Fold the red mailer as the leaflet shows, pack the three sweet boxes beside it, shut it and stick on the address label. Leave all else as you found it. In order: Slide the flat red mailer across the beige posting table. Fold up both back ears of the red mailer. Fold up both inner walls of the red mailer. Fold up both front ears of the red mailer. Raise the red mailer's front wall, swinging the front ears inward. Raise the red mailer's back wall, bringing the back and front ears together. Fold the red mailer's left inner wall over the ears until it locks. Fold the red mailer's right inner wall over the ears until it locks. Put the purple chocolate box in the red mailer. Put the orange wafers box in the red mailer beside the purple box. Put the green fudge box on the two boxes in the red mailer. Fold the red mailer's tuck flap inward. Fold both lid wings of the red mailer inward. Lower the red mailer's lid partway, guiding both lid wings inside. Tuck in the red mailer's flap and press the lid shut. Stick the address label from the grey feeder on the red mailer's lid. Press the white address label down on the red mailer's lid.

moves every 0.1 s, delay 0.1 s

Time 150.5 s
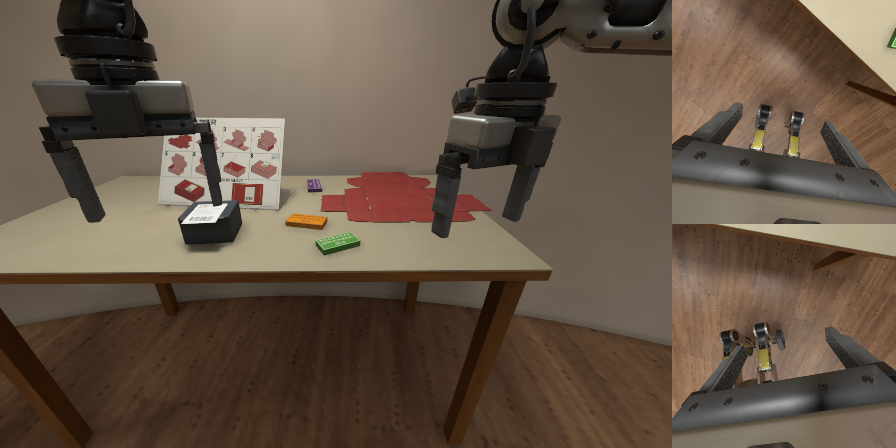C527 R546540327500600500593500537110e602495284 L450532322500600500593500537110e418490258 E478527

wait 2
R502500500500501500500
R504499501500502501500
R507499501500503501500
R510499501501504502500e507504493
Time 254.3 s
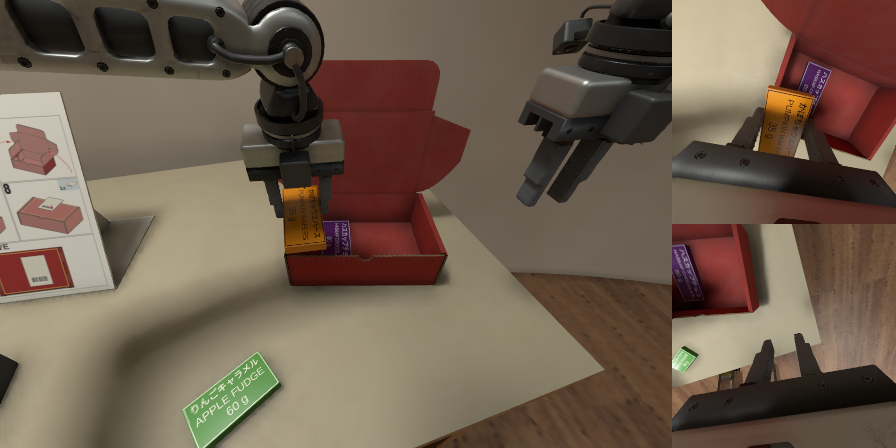C542 R559547313500600501599499517030e618517279 L493564330499598519600500506054e429503289 E490542

L551500521503508500500
L551500521
L548501520
L538505516
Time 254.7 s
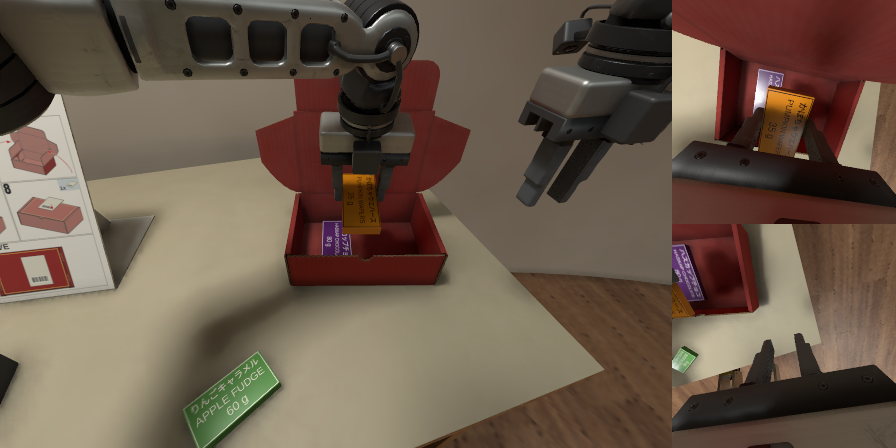C542 R559547313500600501599499517030e618517279 L515564339500598521600500498054e451507293 E490542

L526507511
L512505506
L504502502
L500500501
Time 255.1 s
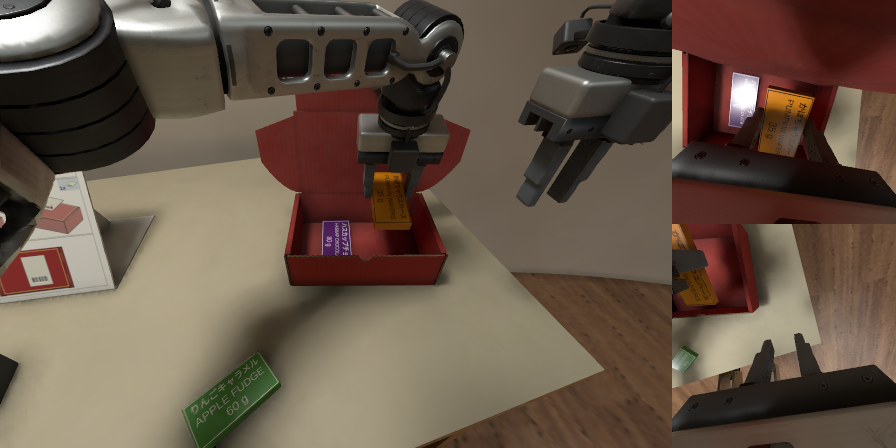C542 R559547313500600501599500517030e618517279 L522566342500598521600500499054e460510292 E490542

hold
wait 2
L499515501
L499530501500499500500e501511504
L499537501e501514504
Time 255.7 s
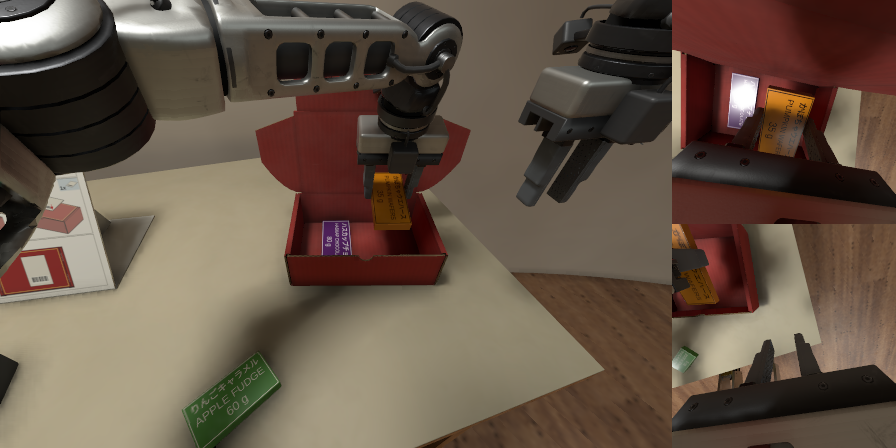C542 R559547313500600501599500517030e618517279 L522568342500598521600500499054e460512293 E490542

L499536500
L499536500
L499535501
L499528500
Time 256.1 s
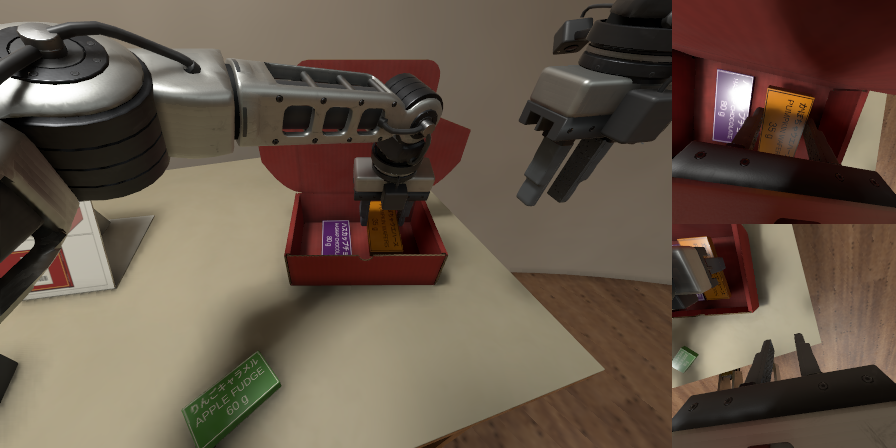C542 R559547313500600501599500517030e618517279 L521586342500598521600500500054e460520295 E490542

L499520500500499500510
L500511500
hold
L500500500
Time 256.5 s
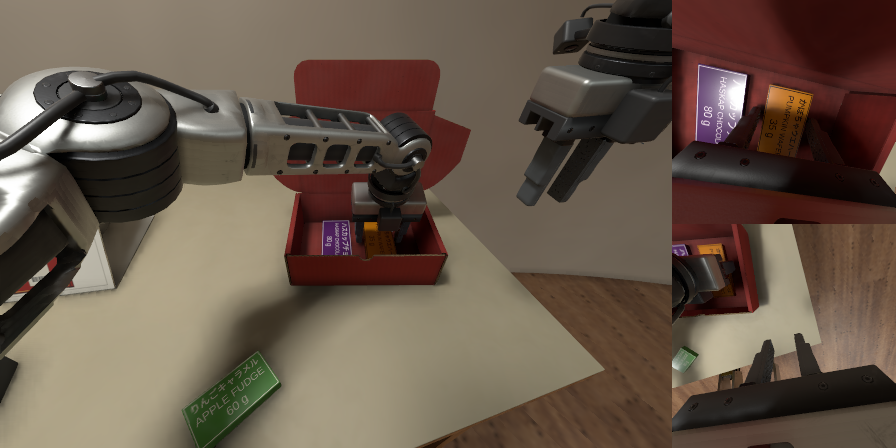C542 R559547313500600501599500517030e618517279 L521593342500598521600500501064e460523295 E490542

hold
hold
L500480500
L500461500500500500504
L500452500
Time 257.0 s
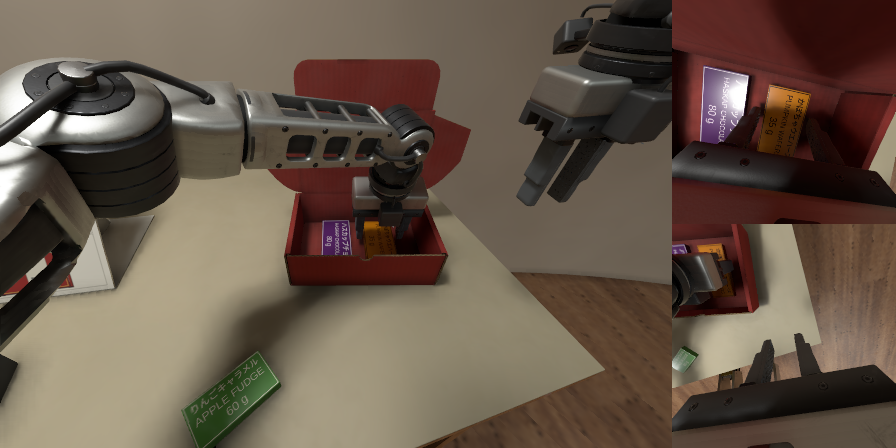C542 R559547313500600501599500517030e618517278 L521588342500598521600500500065e460522295 E490542

L498456497499501500500
L486469484496507502500
L473483468493512503504
L466491460492515504500
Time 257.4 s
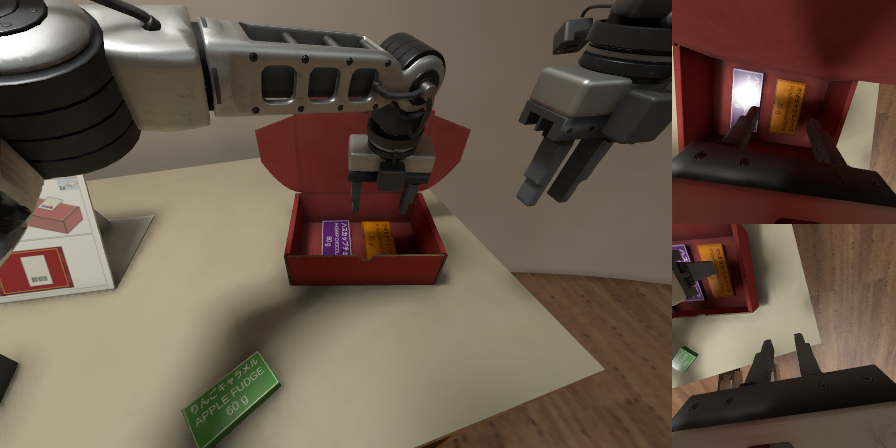C542 R559547313500600501599500517030e618517279 L517572338500598518600502494072e456512294 E490542

L465493458491515504500e459486496
L465495458491515504500
L465497457491515504505
L466500457491516504500
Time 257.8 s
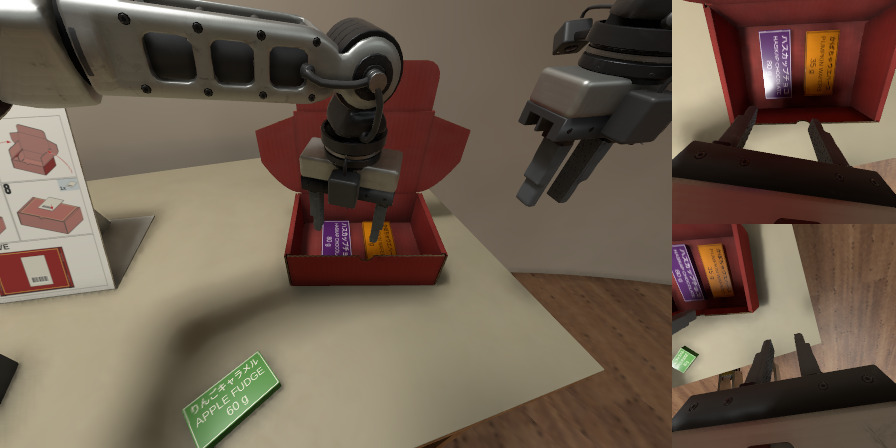C542 R559547313500600501599500517030e618517279 L502569320497600506596505472077e439506292 E490542

L466502456490516504500
L466503456490515504500
L466504456491515504500e470499490
L467504456491515504500e473500490
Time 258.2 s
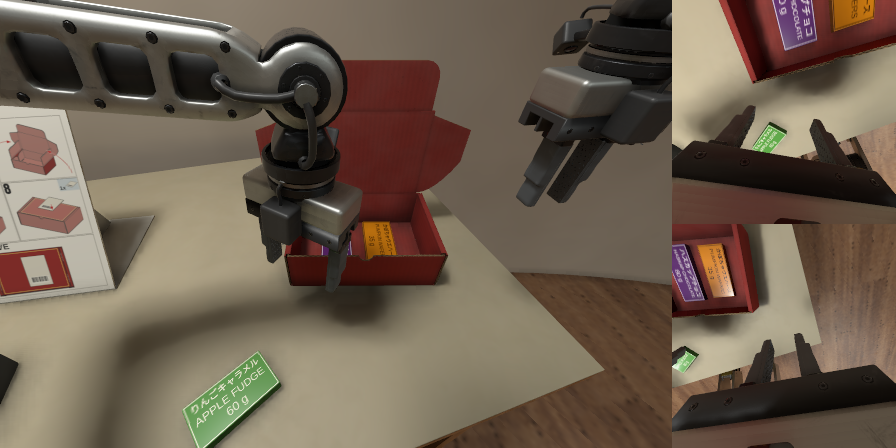C542 R559547313500600500599500517030e618517278 L486570299491599494585504447077e421506288 E490542

L467504456491516504500e475502490
L468506455491516504500e477504491
L470508457491514504500e481505492
L479513467493510503500
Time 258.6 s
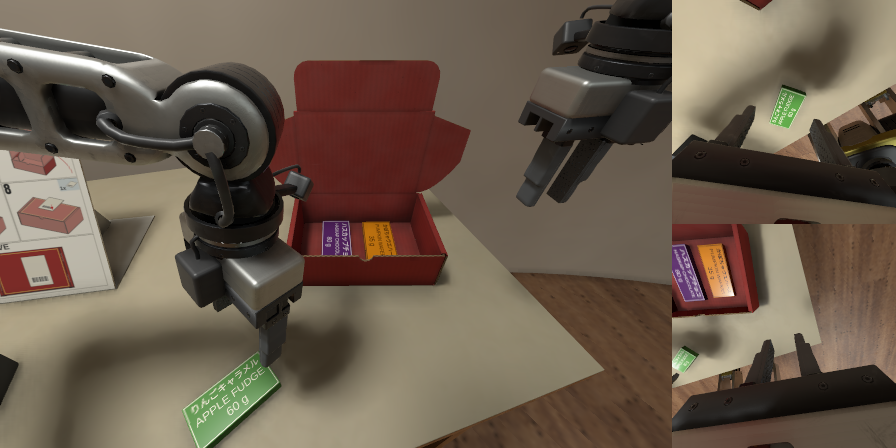C542 R559547313500600501599500517030e618518279 L474572283484598486572502431077e413506285 E490542

L488516480496506502500
L495511491
hold
L500501500
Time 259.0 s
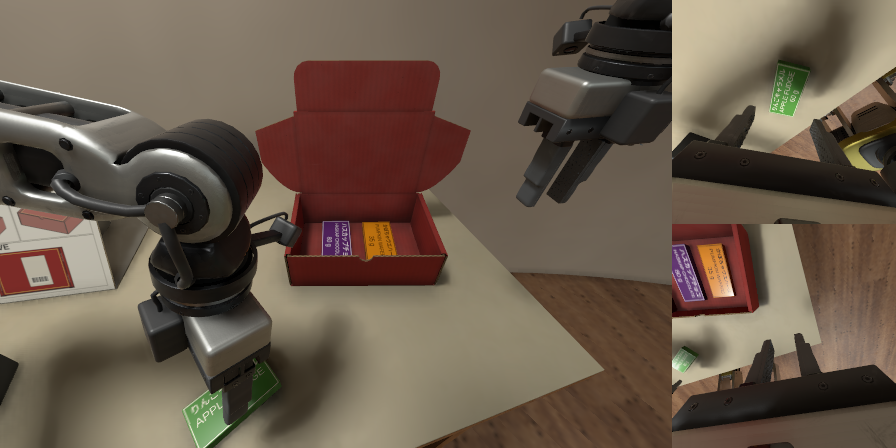C542 R559547313500600501599500517030e618517278 L470576275481597483567500426077e409509284 E490542

hold
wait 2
L501514500503500497497
L502528501505500494500
L502534501507499492497
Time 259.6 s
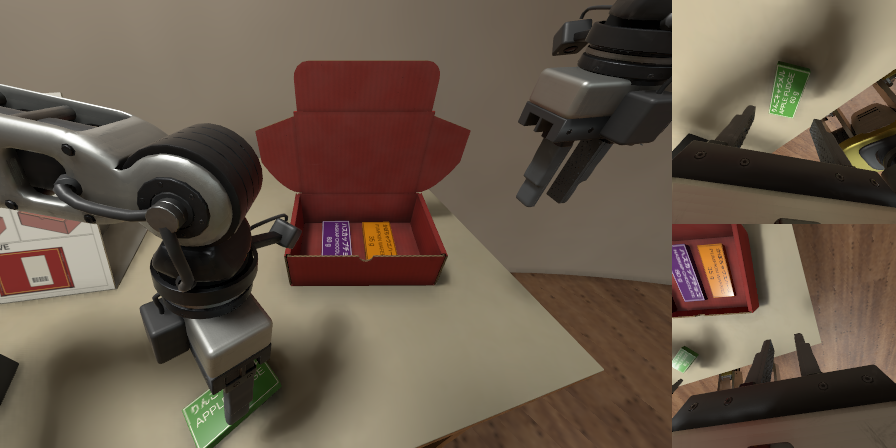C542 R559547313500600501599500517030e618517279 L470579276482597484567500426076e409510284 E490542

L502533501507499492497e493517499
L502527501504500495497e497513501
L501519501502500498497
L500509500501500499497
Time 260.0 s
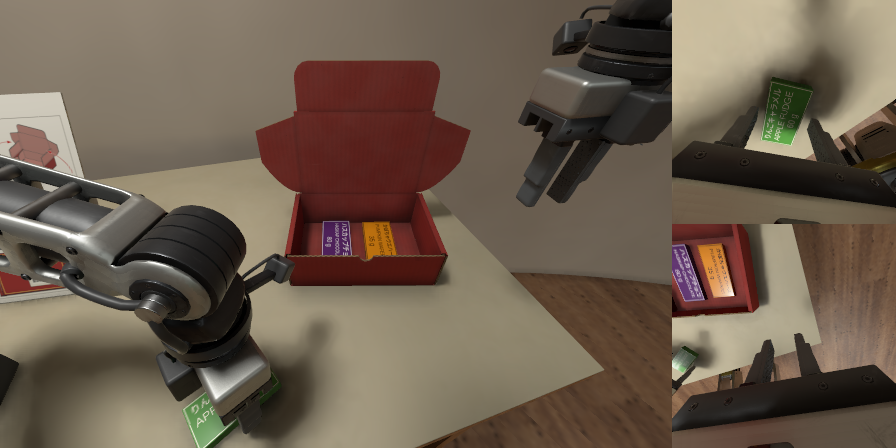C542 R559547313500600501599500517030e618517279 L471592276492599492568500426070e406518284 E490542

L500503499500500500497
L500500500500500500497
L500500500500500500497
L500499500500500500497
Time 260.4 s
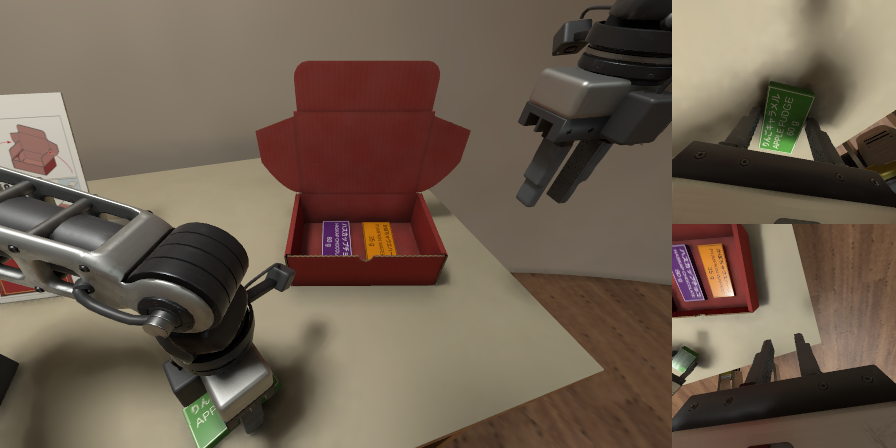C542 R559547313500600501599500517030e618517279 L471595276492599493568500426064e406519285 E490542

L500500500500500500497
L500500500500500500497
L500500500500500500497
L500500500500500500497
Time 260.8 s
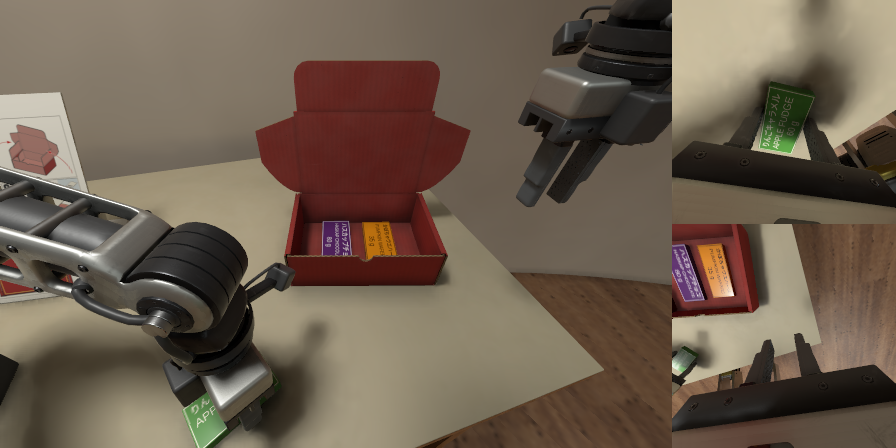C542 R559547313500600501599500517030e618517279 L471595276492599493568500426056e406519285 E490542

L500500500500500500497
L500500500500500500497
L500500500500500500497
hold
